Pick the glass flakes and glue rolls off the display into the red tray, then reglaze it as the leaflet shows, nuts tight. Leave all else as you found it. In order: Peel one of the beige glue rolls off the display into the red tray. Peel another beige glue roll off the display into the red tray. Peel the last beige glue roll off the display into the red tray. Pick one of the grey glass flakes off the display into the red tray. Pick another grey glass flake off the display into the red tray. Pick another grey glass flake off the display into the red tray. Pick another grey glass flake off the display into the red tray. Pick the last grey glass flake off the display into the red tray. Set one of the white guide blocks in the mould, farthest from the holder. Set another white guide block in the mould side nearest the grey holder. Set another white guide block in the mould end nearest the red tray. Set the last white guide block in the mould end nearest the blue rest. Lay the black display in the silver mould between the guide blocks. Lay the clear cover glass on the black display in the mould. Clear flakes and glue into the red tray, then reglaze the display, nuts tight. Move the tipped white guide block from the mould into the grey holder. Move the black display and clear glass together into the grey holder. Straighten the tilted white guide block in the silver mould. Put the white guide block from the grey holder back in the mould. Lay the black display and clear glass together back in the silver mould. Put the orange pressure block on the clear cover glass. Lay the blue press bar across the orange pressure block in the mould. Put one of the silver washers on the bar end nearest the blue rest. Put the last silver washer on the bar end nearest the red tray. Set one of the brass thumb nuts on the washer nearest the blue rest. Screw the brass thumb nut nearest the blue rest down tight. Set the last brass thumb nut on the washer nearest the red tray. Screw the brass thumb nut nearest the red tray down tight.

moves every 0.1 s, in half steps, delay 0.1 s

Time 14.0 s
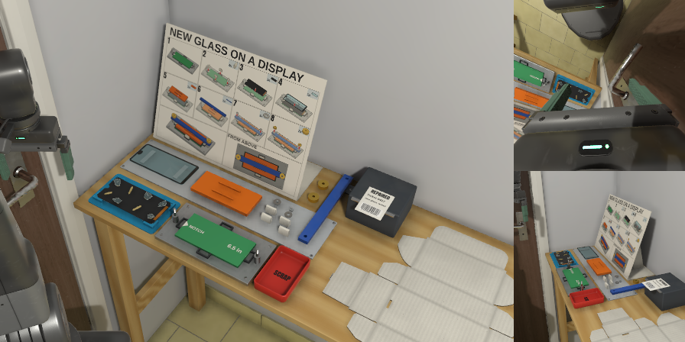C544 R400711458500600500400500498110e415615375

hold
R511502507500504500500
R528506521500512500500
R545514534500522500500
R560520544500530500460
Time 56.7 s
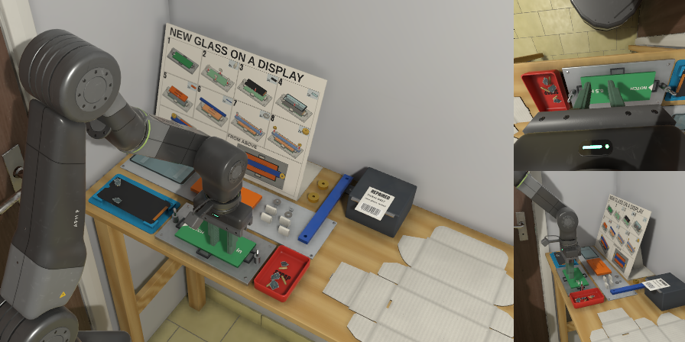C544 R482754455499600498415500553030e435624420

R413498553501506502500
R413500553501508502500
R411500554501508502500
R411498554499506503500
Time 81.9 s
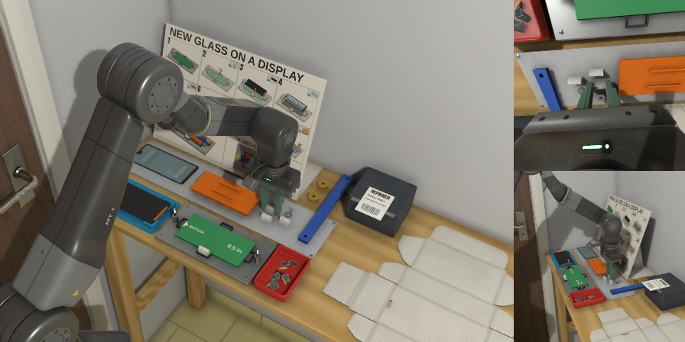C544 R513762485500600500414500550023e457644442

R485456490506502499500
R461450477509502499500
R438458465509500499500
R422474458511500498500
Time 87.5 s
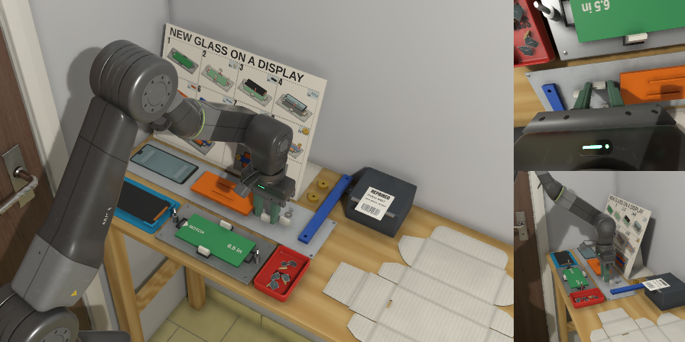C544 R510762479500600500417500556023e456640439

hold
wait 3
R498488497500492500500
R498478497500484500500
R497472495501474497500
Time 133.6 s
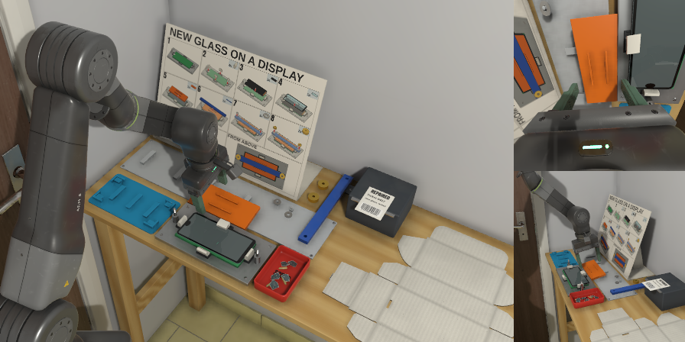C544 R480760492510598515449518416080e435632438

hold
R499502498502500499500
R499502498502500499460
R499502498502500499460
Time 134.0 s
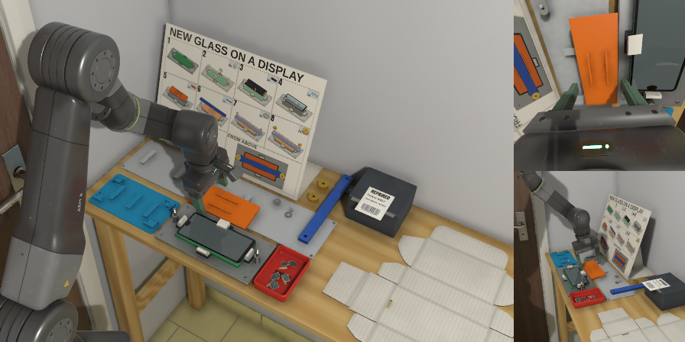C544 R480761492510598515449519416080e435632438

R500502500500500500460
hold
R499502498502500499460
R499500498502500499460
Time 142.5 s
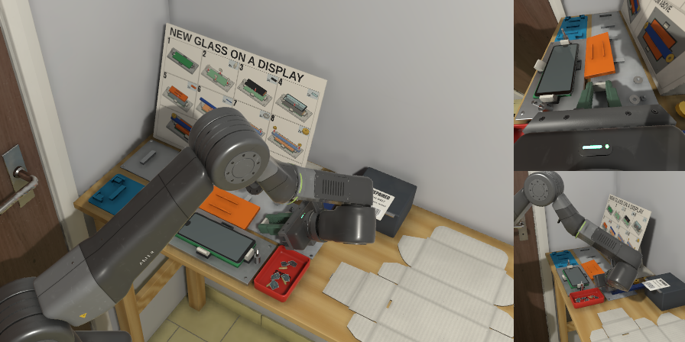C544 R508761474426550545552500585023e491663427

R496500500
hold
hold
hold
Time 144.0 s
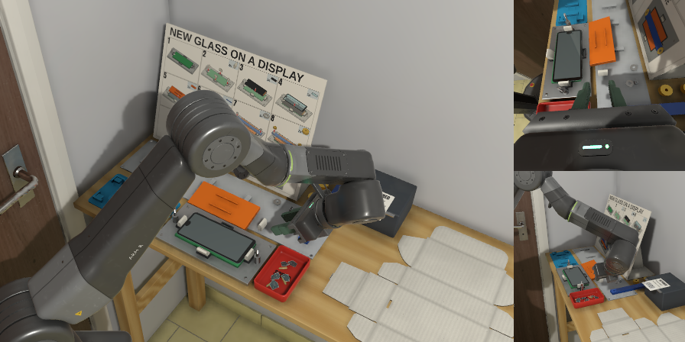C544 R515751465443575535552500585037e477646421

R450486483481500467539
R445492488481500467500
R444494491479500468500
R443496494479500468500
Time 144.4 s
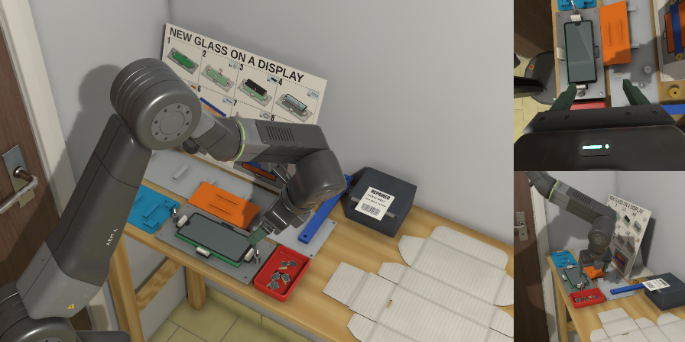C544 R505748461463590522552500585087e459632420

R443500494481498467500
R444510496481498467500
R451518496482500469500
R468526498482500473500
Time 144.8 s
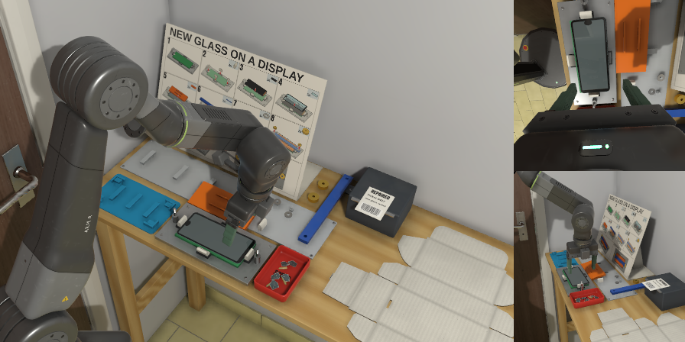C544 R493750460487599508551500586087e443626420

R483528498486500480500
R493518500493500488500
hold
hold
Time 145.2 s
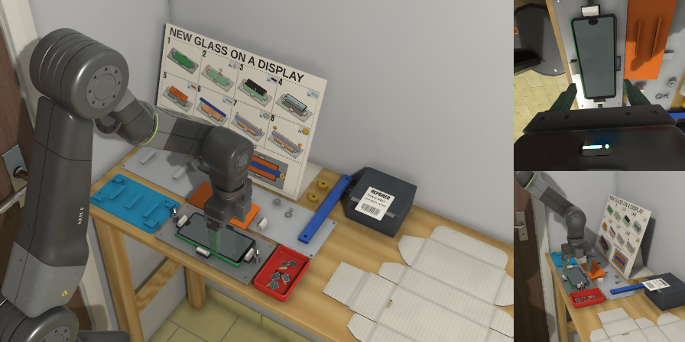C544 R490754460500600500551500586087e441626423

hold
R497514499
R496528498
R499530498
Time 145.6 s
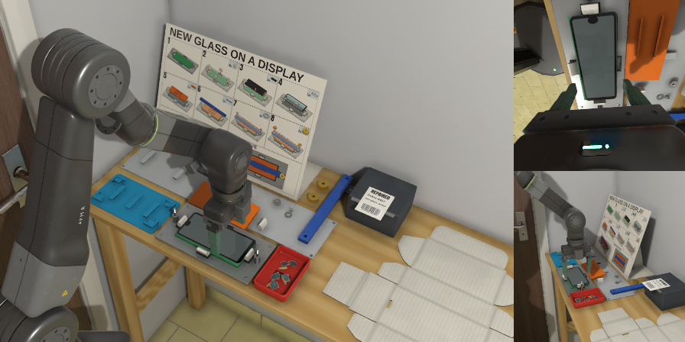C544 R490758460500600500551500586087e442627425

R499524498
R499516498
hold
R497500499
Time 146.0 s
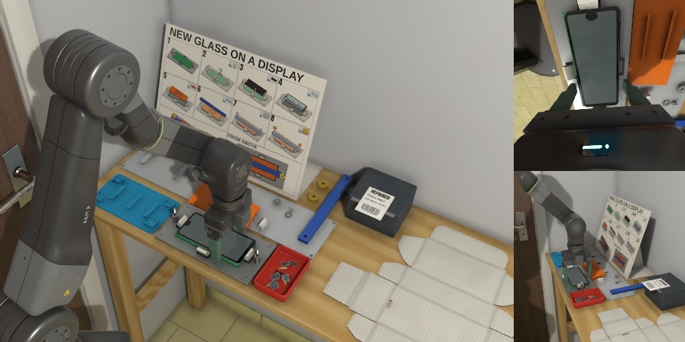C544 R490761460500600500551500586087e444629427

R497500499501500502483
hold
hold
hold
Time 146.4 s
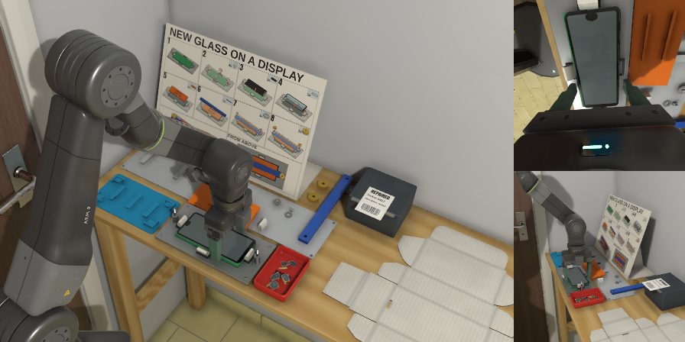C544 R490762460499600500551500586086e444629427

hold
hold
hold
R499498498499500498496
hold
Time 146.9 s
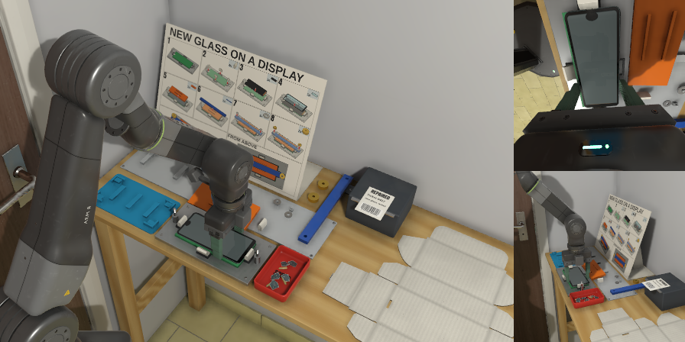C544 R490761460499600500551500586073e444629427

hold
hold
R497490499
R497480499
R497470499
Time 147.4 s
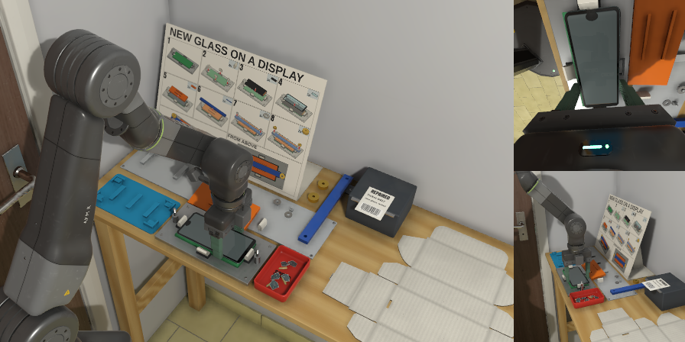C544 R490760460499600500551501586073e443628426

R494462506
R480454530
R465454555
R455472573
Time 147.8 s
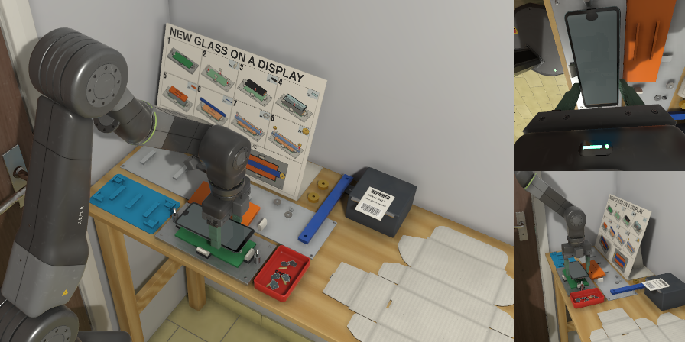C544 R487752464500600500551500586073e438626424

R452490584
R449498588501502502500
R448500589
R447498587
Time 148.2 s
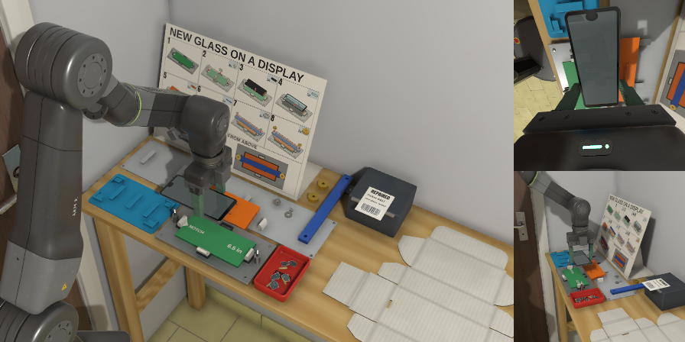C544 R476749483499600499552501585073e433628432

R447498587
R448498586
R448502586
R452512584
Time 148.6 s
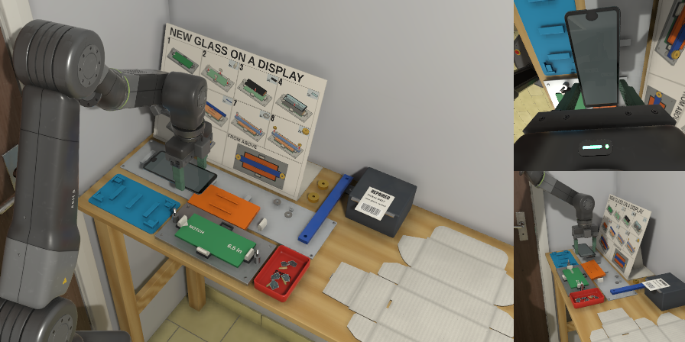C544 R465750503499600499552501585073e428633442

R456524575
R469540550
R485546522
R496530505
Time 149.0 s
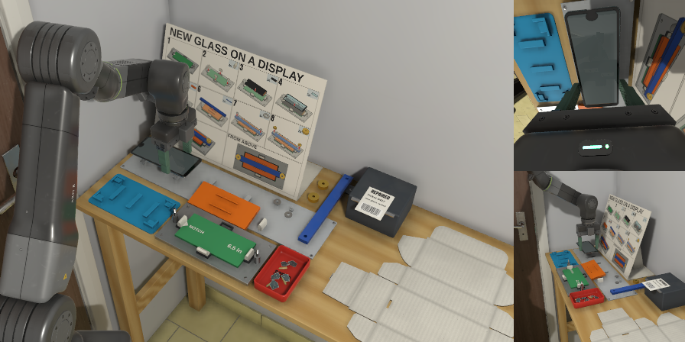C544 R457757517499600499552501585073e426640452

hold
hold
hold
R499504498
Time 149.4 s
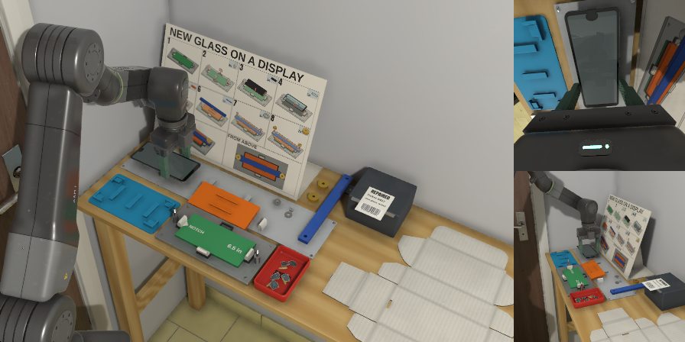C544 R457759517499600500552501585073e426641453

R499510498502500499500
R497512499
R497512499
R498508497
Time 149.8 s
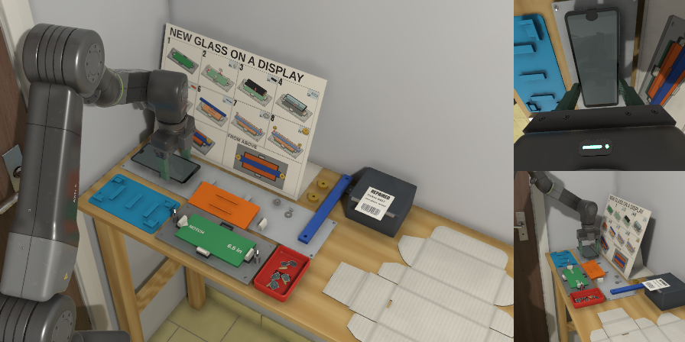C544 R456762517499600501552500585073e426642454

R498504497499500498511
hold
hold
hold
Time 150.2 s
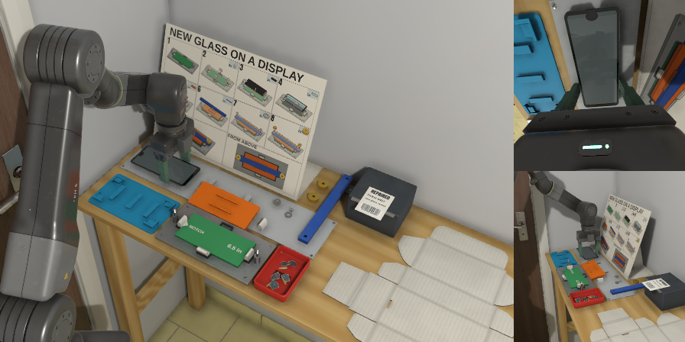C544 R456763517500600500552500585084e426642454

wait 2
R501480497502492499500
R501460490502482499500
R509450464502466499500
R517452437503450498460
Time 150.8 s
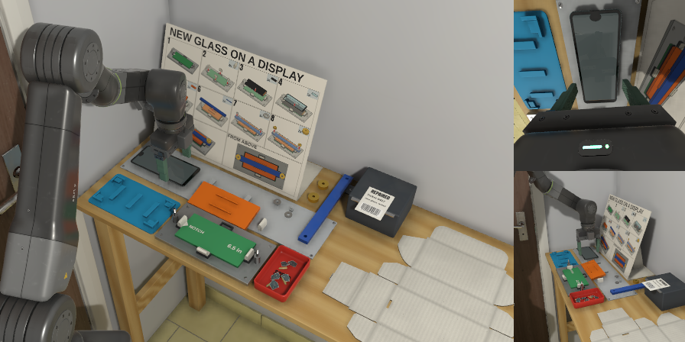C544 R457757515501600501543499590084e426638449

R523468417502442496460
R525486409502440496460
R526496406502440496500
R525498404501440495460
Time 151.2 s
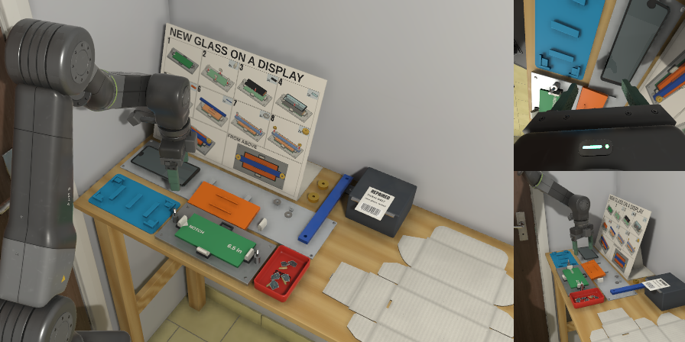C544 R462752497502600504501496600061e427629435

R525498404500440493500
R525498404500440493500
R525500404500440493500
R525500404500440493500
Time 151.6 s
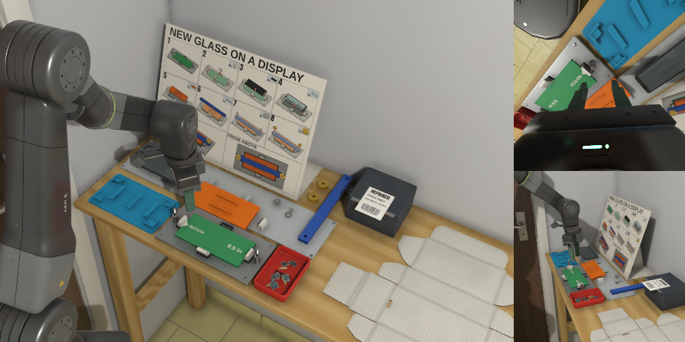C544 R468752477504600507456496590041e428623423

R526498406500440493500
R525500409500442493500
R522506427500452493500
R515510450499464494500
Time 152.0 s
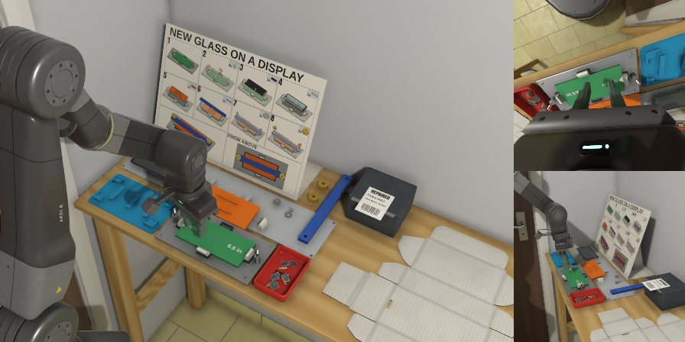C544 R474752457505599510422498563032e429620413

R506508475498478497500
hold
R499500498499500498500
hold
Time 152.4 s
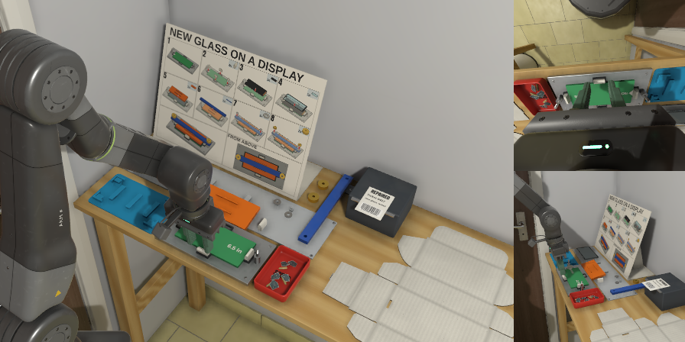C544 R476753452506599511414500552032e430620412

hold
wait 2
R498500501
R499500503
hold
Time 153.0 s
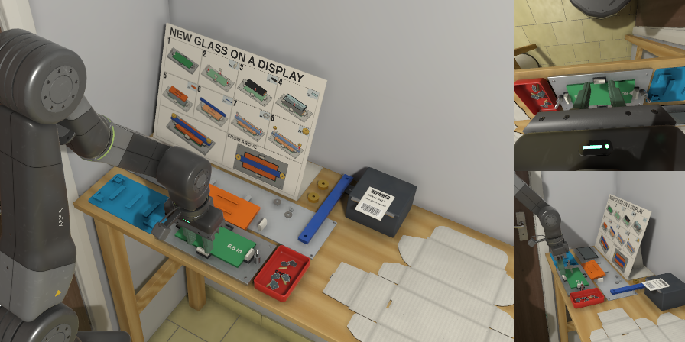C544 R476754452507599510415500552032e430620412

hold
hold
R500512500
R501524502501500502500
R501526502
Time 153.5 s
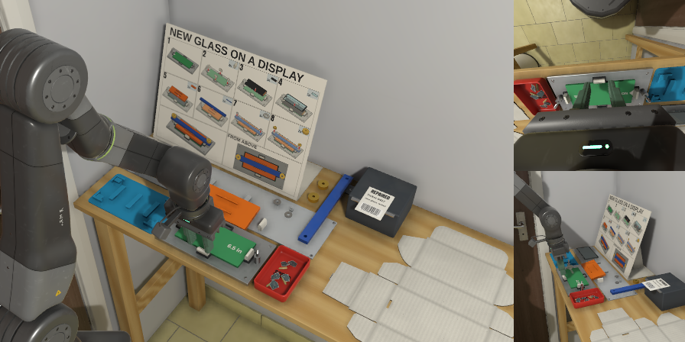C544 R476755452506599510415500552032e432621415

R500522500
R500514500
R500508500
hold
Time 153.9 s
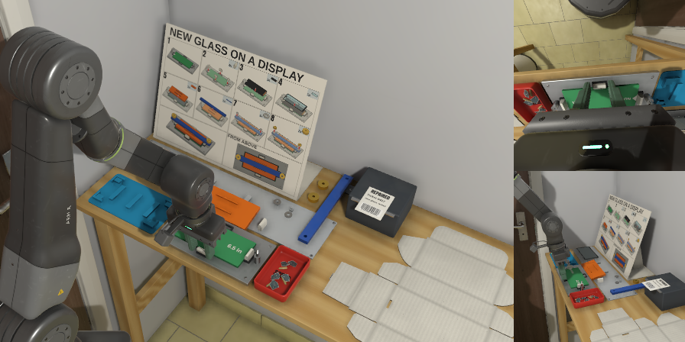C544 R476760453506599511415499552032e434623418

R497500499
R497500499500500500467
hold
hold
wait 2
